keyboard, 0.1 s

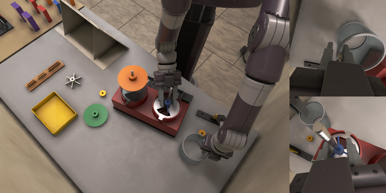R 89 694 309, 8 71 -70, -99 0 -11, 40. L 244 772 139, 0 100 0, -93 0 37, 24. Base. Camera 1667, 0 90 43, 100 0 0

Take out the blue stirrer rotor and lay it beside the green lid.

R> d1 x27
